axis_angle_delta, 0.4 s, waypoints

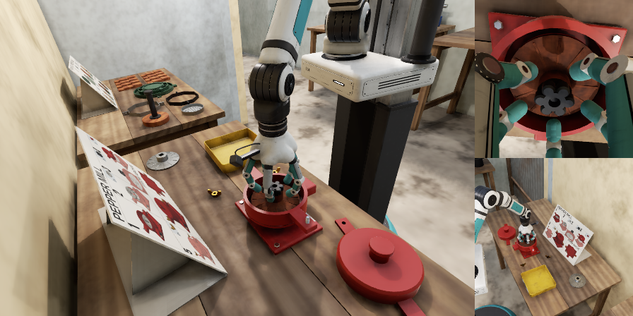R 479 352 105, 0 0 -100, -61 -80 0, 62, tips 0 -39 146, 37 -12 146, 23 31 146, -23 31 146, -37 -12 147. Camera 675 816 517, -20 -82 -54, -95 30 -10

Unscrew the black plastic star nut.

position: 0.0 0.0 -0.1; gripper: 5.2; thumb: 0.0 0.6 0.0; index: -0.6 0.2 0.0; middle: -0.4 -0.5 0.0; ring: 0.4 -0.5 0.0; little: 0.7 0.2 0.0
